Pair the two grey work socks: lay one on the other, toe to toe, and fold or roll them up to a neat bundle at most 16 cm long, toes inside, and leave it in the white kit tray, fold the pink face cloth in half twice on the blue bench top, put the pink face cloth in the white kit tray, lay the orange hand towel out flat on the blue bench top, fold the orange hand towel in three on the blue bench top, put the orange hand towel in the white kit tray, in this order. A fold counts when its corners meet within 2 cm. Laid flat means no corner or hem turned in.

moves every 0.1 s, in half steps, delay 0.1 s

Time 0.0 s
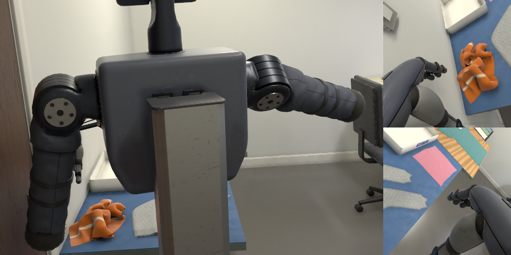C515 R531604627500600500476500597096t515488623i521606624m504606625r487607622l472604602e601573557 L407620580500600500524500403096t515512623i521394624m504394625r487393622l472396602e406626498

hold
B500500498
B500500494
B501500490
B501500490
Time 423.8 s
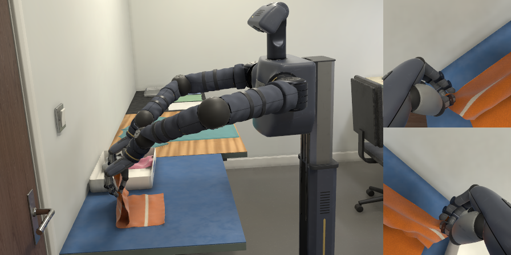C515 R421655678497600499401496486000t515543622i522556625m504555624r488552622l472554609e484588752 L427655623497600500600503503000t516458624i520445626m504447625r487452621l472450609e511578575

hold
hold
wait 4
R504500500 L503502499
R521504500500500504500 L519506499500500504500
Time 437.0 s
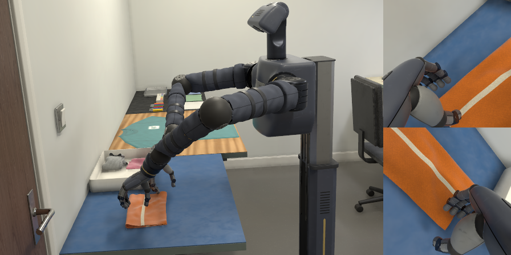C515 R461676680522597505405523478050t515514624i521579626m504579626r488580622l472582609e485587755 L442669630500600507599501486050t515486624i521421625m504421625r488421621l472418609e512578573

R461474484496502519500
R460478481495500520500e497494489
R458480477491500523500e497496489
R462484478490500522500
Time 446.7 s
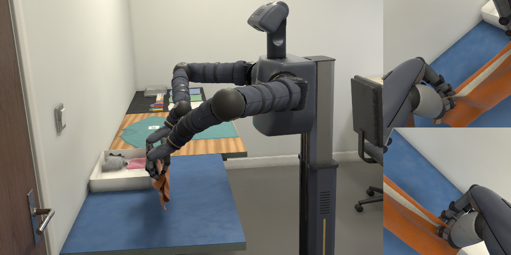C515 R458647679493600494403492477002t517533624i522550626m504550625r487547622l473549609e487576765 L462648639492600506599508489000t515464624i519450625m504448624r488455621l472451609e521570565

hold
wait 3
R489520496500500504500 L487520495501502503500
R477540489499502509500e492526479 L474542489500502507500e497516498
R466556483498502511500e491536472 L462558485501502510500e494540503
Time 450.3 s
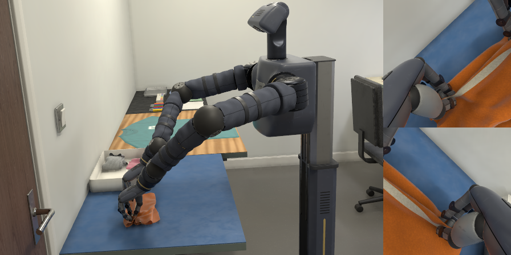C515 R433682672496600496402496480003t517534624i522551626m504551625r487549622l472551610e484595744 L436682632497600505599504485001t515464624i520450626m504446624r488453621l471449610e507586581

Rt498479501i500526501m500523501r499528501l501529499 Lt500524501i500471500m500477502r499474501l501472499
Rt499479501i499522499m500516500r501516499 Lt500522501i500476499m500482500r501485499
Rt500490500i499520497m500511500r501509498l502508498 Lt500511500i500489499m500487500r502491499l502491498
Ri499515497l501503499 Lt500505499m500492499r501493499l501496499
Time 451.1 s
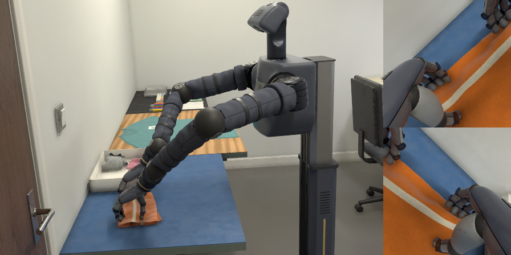C515 R433683672497600496402496480055t515513624i521585625m504580626r487581622l472583609e484595744 L436683631497600505599504485053t515487624i521420626m504419625r487419622l472417609e508587581

hold
hold
Lt500500501
R500502500
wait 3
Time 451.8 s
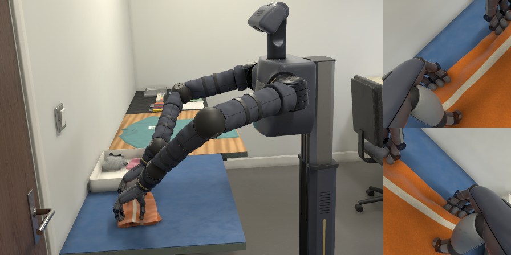C515 R433683672497600496402496480052t515513624i520581626m504580625r487581622l472583609e484595744 L436683631497600505599504485052t515487625i521420626m504419625r487419622l472417609e508587581

R500504500 Lt499501500
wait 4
Rt501500501
hold
hold
Rt501500500
Lt500501500
hold
hold
R500502500 L500498500
R500486500 L500482500e506494490
R503466499 L500466500498500499500e509488484
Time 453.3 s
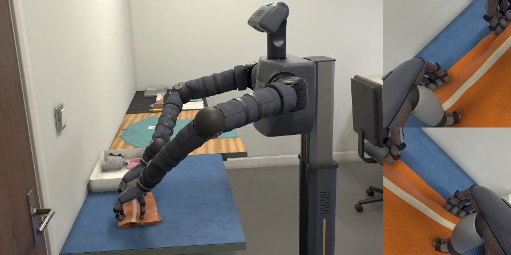C515 R433682672497600496402496480052t515514625i520581626m504580625r487581622l472583609e484594744 L436681631497600505599504485053t515487625i521420626m504419625r487419622l472417609e508587580

R512454503500502504500 L511454497497498501500t500499500
R524450510499504506500 L526450492497496505500
R542450515499504509500t499500500 L542450488497494510500
R554452518503504511500e502474532 L554452483498492511500
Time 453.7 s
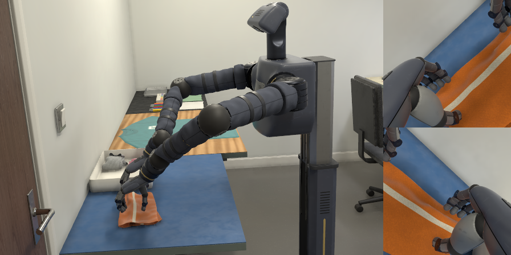C515 R438671673492600496402492482052t515513625i520580626m504581625r487581622l472583609e484589751 L441671630493600503599507488052t515487625i521420626m504419625r487419622l472417609e514583572

R553460517503504511500e501476522 L551458484498492511500
R541468513502504508500 L542468488499494509500
R523484509 L523484493500498504500
hold
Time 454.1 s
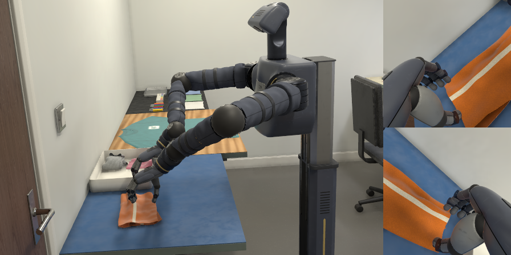C515 R447664676486599498402486484052t515513625i520580626m504581625r487581622l472583609e484585755 L450663627486599502599514492052t515487625i521420626m504419625r487419622l472417609e521582564

R500502500500500500500
hold
L502500501
R500498500 L504500498
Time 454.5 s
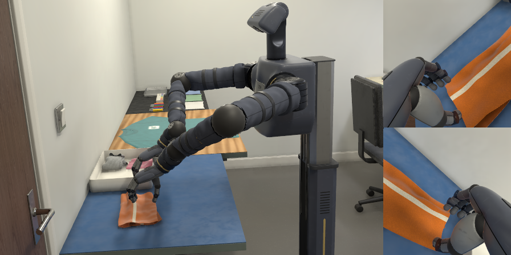C515 R447664676486599498402485484052t515513625i520580626m504581625r487581622l472583609e484585755 L449664627486599502599514492052t515487625i521420626m504419625r487419622l472417609e521582564

R499494506499494506500 L501500487501506505500
R495490513497490512500 L500500472502512513500
R492484521496484519500 L502500457502518520500
R490478524494478522500 L502500445505522524500e563520456
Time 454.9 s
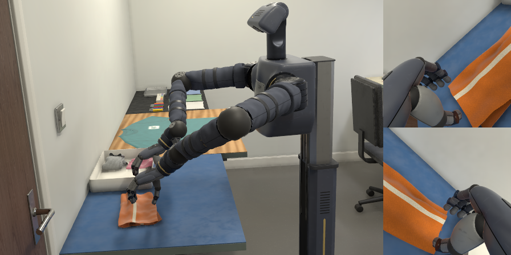C515 R446663678480598495404479479052t515513625i520580626m504581625r487581622l472583609e485585757 L449664623480598503597520486052t515487625i521420626m504419625r487419622l472417609e525583561

R490480529491474523500 L501502443506526525500e569524457
R489484531490472522500 L501504447509528524500e567534465
R486492531489470519500 L500508453508528521500e565546473
R485498533490470517500 L498510460509528517500
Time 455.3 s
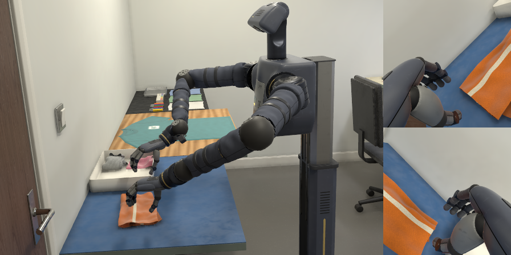C515 R443658685464592482417460461052t515513625i520580626m504581625r487581622l472583609e491586774 L449664610463592515585540466052t515487625i521420626m504419625r487419622l472417609e542591551

R485502533488468516500e536516558 L497510461508526514500
R485504530486466515500e541528557 L499512462508526514500
R485504530487466514500 L498512464508526514500
R486506531488468512500 L497512466509524512500
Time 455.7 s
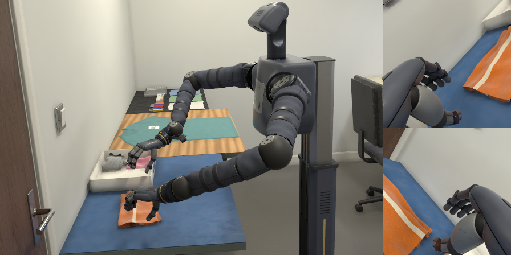C515 R439658691461585464434447446052t515513625i520580626m504581625r487581622l472583609e500592786 L448667602459587529572550453052t515487625i521420626m504419625r487419622l472417609e553606551

R489504523492478509500 L497506477507518509500
R493504517496488507500 L497502489504510505500
R496500507495492504500 L498502492504506505500
R498498503496492502500 L500502493502506504500
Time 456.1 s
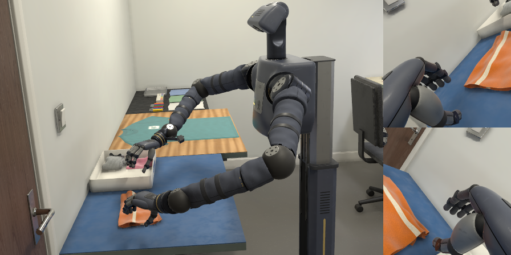C515 R437659694462581456445442441052t515513625i520580626m504581625r487581622l472583609e508601791 L448668599458583536565556448052t515487625i521420626m504419625r487419622l472417609e553611553

R496500507498492503500e522536506 L500502493502506504500
R497500498495490504500 L498502492502506504500
R497498494495490504500 L500504493501506503500
R496502511498494503500 L498502492502506504500
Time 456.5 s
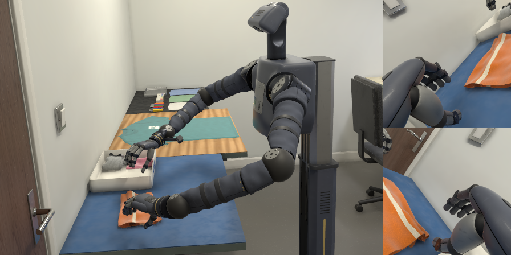C515 R437659694463579451450439438052t515513625i520580626m504581625r487581622l472583609e514614791 L448668597457582539561558445052t515487625i521420626m504419625r487419622l472417609e553613554

R490504524497492505500 L498504487504510505500
R490504524496486507500 L499506486504512505500
R494502515495490504500 L499502490502508504500
L498500496
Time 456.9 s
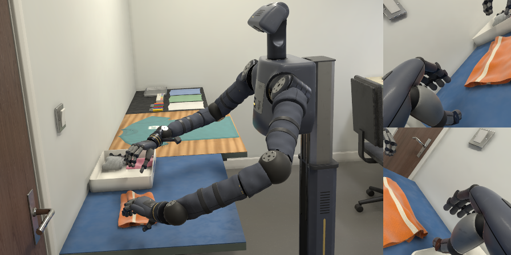C515 R435660698464577447457436436052t515513625i520580626m504581625r487581622l472583609e524629787 L447669595458579544555561443052t515487625i521420626m504419625r487419622l472417609e551615556

hold
hold
hold
hold
R504498493504508498500t500505500i501495500m500495500r500495500l500494500e492484509 L502498508499494497500t500495500i500505500m500505500r500505500l500506500
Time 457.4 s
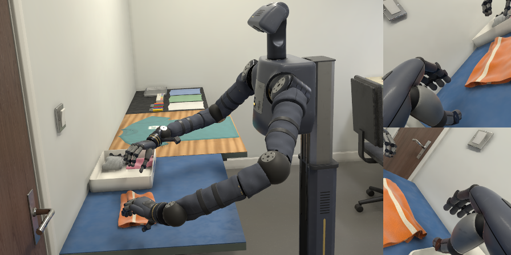C515 R435660698464577447457436436052t515513625i520580626m504581625r487581622l472583609e524629787 L447669595458579544555561443052t515487625i521420626m504419625r487419622l472417609e550615556

R508492482502512497500e472450523 L504494516496488495500
R513478466497508501500i500495500m500495500r500495500e451422525 L505494519496486495500t500495500i500505500m500505500r500505500
R510486476499510497500t500504499m500499499r500497500e444410520 L504494516498488496500t500497500m500501500
R503506499507516492500t501509498i500495499m500497499e452416514 L504496514498490496500t501491498i500505499m500502499
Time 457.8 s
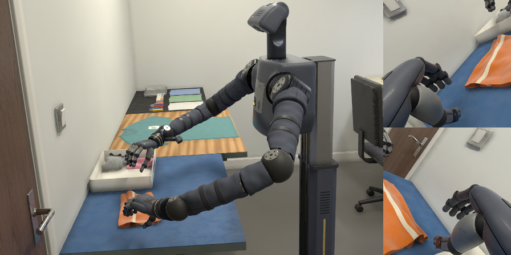C515 R437657693462577449453436439043t515518625i521575626m504575625r487576622l472577609e515615791 L448668598457581539561558446042t515482625i521425626m504425625r487424622l472423609e554613554

R501510505510518492500t500501500i500499500m500499500 L502496513498490496500t500498500i500502500m500501500
R506504497507514492500 L501494514498488496500t500501500i500499500
R511498485506518494500i500502500e469460489 L503492523497482494500i500498501
R515494474508528491500e461462475 L506488534493476491500i500499500
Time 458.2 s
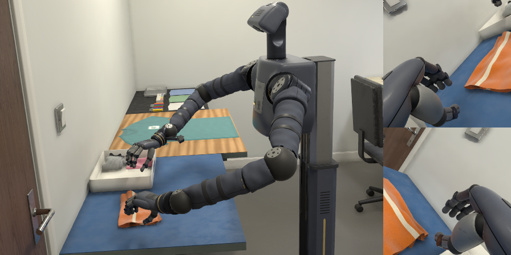C515 R438658693460582458441442443039t515521624i521574626m504574625r487575622l472577609e507603791 L448667601456583533568555451038t515479624i521426625m504426625r487425622l472423609e555610552

R515494470512532488500 L507488539493472489500
R515494470512532488500 L506488541494470490500
R520498470510532487500 L509494544493468491500e459454499
R523498472510532487500 L513500554493466491500e452474511
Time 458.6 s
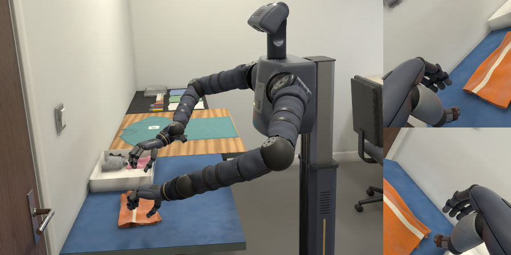C515 R440657688459587472427450453040t515520625i521574625m504574625r487575622l472577609e501598785 L449665608457587522579548463040t515480624i521426625m504426625r487425622l472423609e551602550

R526502476507528488500 L516512563495464493500e452506523
R531508479507524488500 L519526574499464495500e451538536
R531510483506520490500 L519532574499468497500
R527508486503516490500 L515528565498472499500
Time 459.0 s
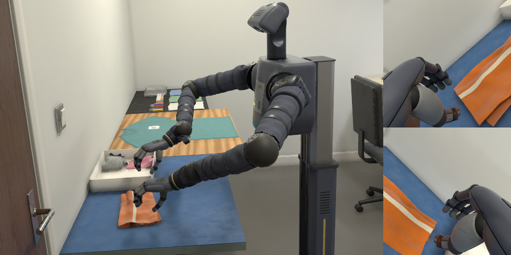C515 R448659683464592487413461469040t515520625i521574625m504574625r487575622l472577609e494599773 L453669623458590507589543487040t515480624i521426625m504426625r487425622l472423609e538606557

R522508490501510494500e490502478 L511530544498478499500
R516506493501504498500e495502485 L505532524498486499500
R512506495501502498500 L499532509500492500500
R509506496 L499532502500494500500
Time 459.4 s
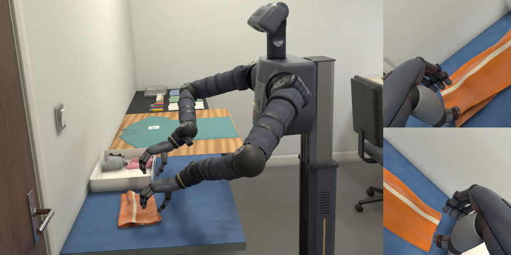C515 R452660681466594490410465475040t515520625i521574625m504574625r487575622l472577609e493600770 L455676631458591500591542500040t515480624i521426625m504426625r487425622l472423609e534614565

R507504495 L494524499
R506504497 L484512500
R505506499 L479502500
R505506499 L478500499
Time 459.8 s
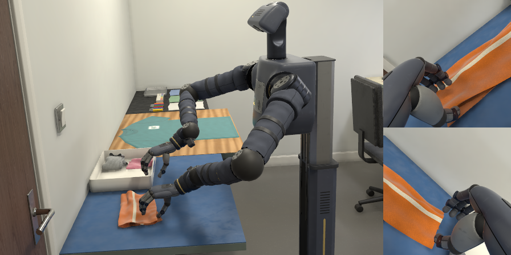C515 R453662681467594491409466475040t515520625i521574625m504574625r487575622l472577609e493601769 L453680631458591499591542502040t515481624i521426625m504426625r487425622l472423609e533616567

L485498498e488494505
hold
L500500500
hold
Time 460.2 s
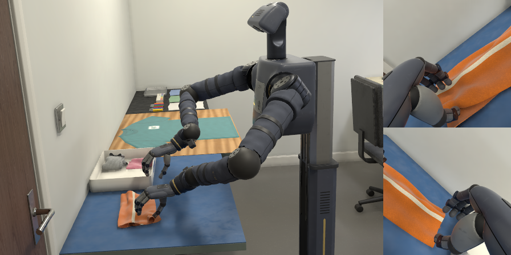C515 R454662680467594491409466475040t515520625i521574625m504574625r487575622l472577609e493602769 L450680631458591499591542502040t515481624i521426625m504426625r487425622l472423609e531615567

hold
L502500501499498497500t500497500i500503500m500503500r500504500l500504500
L502502501501498494500t500495500i500505500m500505500r500505500l500506500
L502502501501500494500i500505500m500505500r500505500l500506500
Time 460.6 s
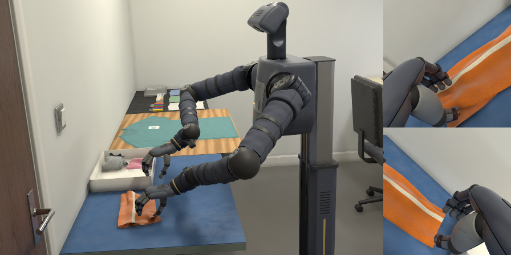C515 R454662680467594491409466475040t515520625i521574625m504574625r487575622l472577609e493602769 L451680631459591499591541502037t515479624i521427625m504427625r487426622l472425609e531615567

L503504499500500493500t500496500i500505500m500505500r500505500l500506500
L503502499500500493500t500496500i500505500m500505500r500505500l500505500
L502502501500500493500t500496500i500505500m500505500r500505500l500505500
L502502501501500491500t500496500i500505500m500505500r500505500l500505500
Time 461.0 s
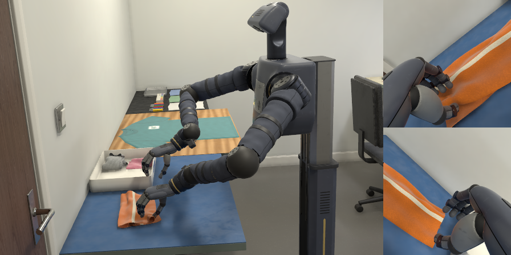C515 R454662680467594491409466475040t515520625i521574625m504574625r487575622l472577609e493602769 L451681631465594499594535502024t515474624i521435625m504434625r487434622l472433609e530614567

L503502499501500491500t500496500i500505500m500505500r500505500l501505500
L503502499500500493500t500495500i500505500m500505500r500505500l501505500
L503502499500500493500t500495500i500505500m500505500r500505500l500505500
L502502501500500493500t500495500i500505500m500505500r500505500l500504500
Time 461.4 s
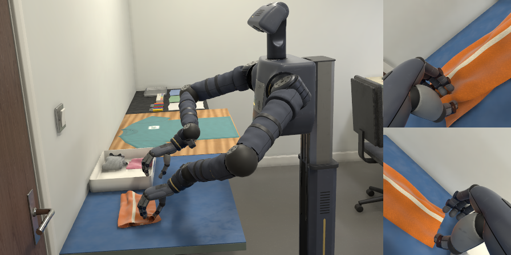C515 R454662680467594491409466475040t515520625i521574625m504574625r487575622l472577609e493602769 L452681631471596499596529503013t515469625i521440626m504440625r487440622l473439609e529613567

L502502501500500493500t500495500i500506500m500505500r500505500l500504500
L504504500500500493500t500494500i500506500m500506500r500505500l500505500
L504502500501500494500t500494500i500507500m500506500r500506500l500505500
L504502500502500492500t500493499i500508499m500506499r500506500l500505500
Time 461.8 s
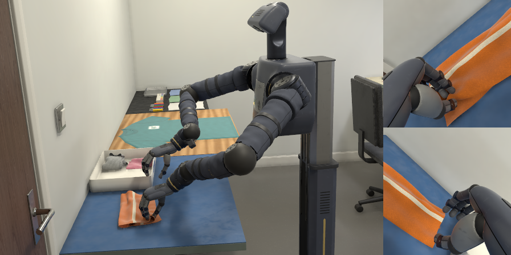C515 R454662680467594491409466475040t515520625i521574625m504574625r487575622l472577609e493602769 L453682631475597500597525503006t514466625i521445627m504445626r487446622l472445609e528612567

L502504501500500493500t501492499i500508498m500507499r500506500l500505500
L500502500500500496500t500493499m500506499r500505500l500505500
hold
Lt501492499
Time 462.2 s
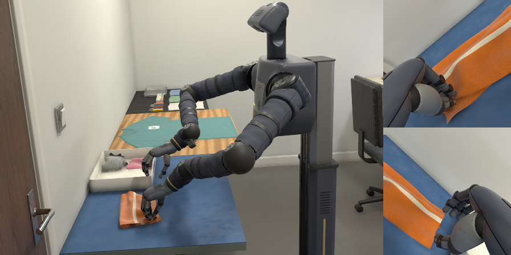C515 R454662680467594491409466475040t515520625i521574625m504574625r487575622l472577609e493602769 L453682631479598500598521503000t514460625i521452625m504451626r487452622l472451609e528611567

hold
Lt501493499
Lt502491497i499505498m501503499
Lt503484494i498509497m501505498
Lt503480491i498511495m501506497
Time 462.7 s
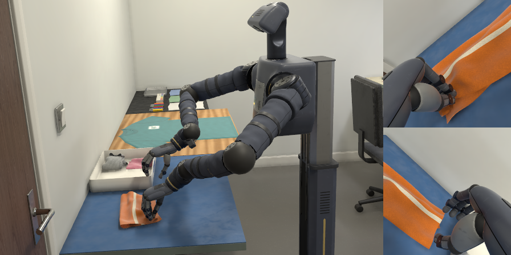C515 R454662680467594491409466475040t515520625i521574625m504574625r487575622l472577609e493602769 L453682631479598500598521503000t514459626i522451625m504452626r487453622l472451609e528611567

Lt504481492
L500496500
L497480501499500497500
L495466501498500496500e489474496
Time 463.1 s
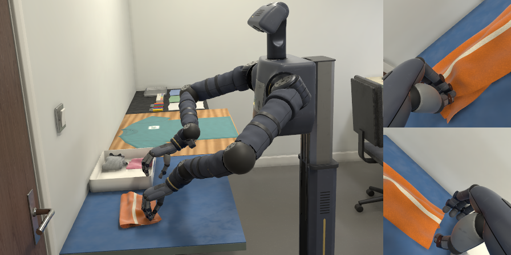C515 R454662680467594491409466475040t515520625i521574625m504574625r487575622l472577609e493602769 L453682631479598500598521503000t513457624i521451625m504452626r487453622l472451609e528611567

L495458501499500495500e487468495
L493454500e490470494
L489444503500498496500
L485438505499496495500
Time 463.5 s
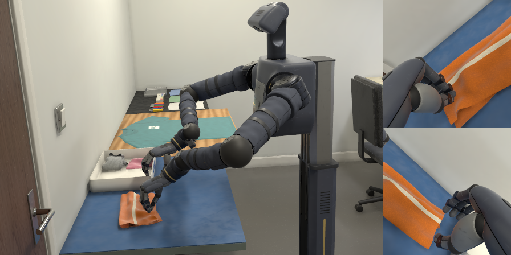C515 R454662680467594491409466475040t515520625i521574625m504574625r487575622l472577609e493602769 L452672631483598499598517503000t513457624i521451625m504452626r487453622l472451609e525603566

L483440509500496496500t502497499i500501500m500499499r500496500l500496500
L486452508500496496500
L494474503i500501500
Lt502499499i500501499m500500499
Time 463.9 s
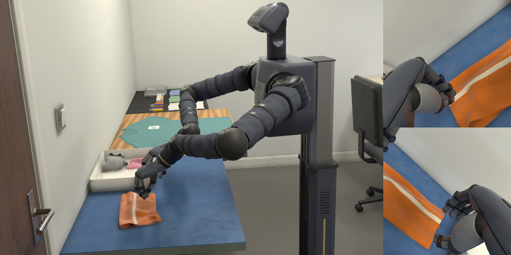C515 R454662680467594491409466475040t515520625i521574625m504574625r487575622l472577609e493602769 L449660633486599499599514506000t513457624i521450626m504450626r487450622l472448609e522599567

Lt502498499
hold
Lt501496499
R502502497501502494500 L504498493500502500500t501504501i501494502m499493502r500493501l499493502
